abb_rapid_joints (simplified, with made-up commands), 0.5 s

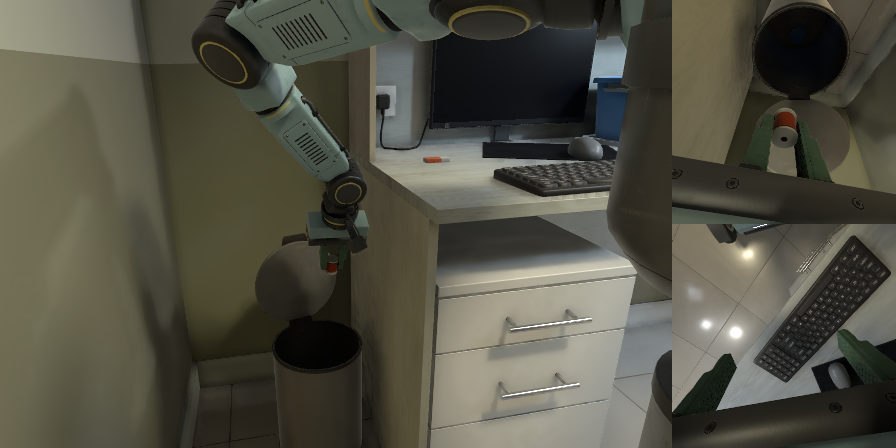R joints 123 6 -99 68 -58 97 -118, 456 4 969, 0 0 -100, 0 100 0, 110. L joints 73 80 -121 95 42 -38 88, 352 568 502, 30 29 -91, -62 79 5, 23. Torso joints 54. Camera -392 173 871, 84 43 -32, 45 -89 -2
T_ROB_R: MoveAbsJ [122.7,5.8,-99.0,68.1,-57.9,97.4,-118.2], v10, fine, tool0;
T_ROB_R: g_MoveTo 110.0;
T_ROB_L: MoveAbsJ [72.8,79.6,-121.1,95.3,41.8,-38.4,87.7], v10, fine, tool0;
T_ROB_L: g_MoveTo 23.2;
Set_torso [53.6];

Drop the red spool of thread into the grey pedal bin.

T_ROB_R: MoveAbsJ [122.8,5.8,-99.0,68.0,-57.8,97.5,-118.3], v10, fine, tool0;
T_ROB_L: MoveAbsJ [52.1,63.5,-117.7,71.4,24.5,-25.9,111.4], v300, fine, tool0;
T_ROB_L: g_MoveTo 0.0;
